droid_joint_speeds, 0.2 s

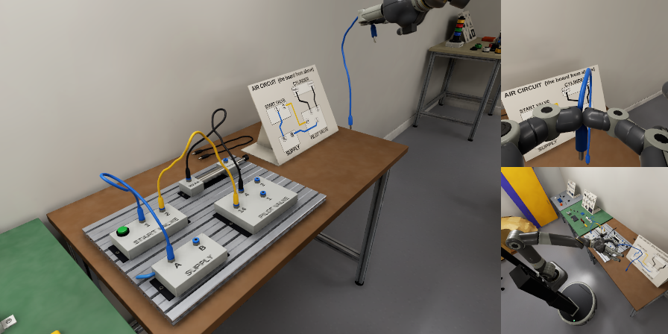R joints 54 -5 16 126 52 -17 53, 510 -425 484, 59 -73 -35, -78 -63 0, 0, tips 0 -13 158, 30 95 176, 0 7 161, -30 95 176. Torso joints 780. Base. Camera 445 615 590, 33 -80 -50, -92 -38 -1

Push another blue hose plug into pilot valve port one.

[-0.33, 0.04, 0.41, 0.20, 0.69, -0.99, 0.16, 1.00, 0.000, 0.000, 0.000, 0.000, 0.000, 0.000, 0.000, 0.000, 0.000, 0.000, 0.000, 0.000, 0.000, 0.000, 0.000, 0.00]
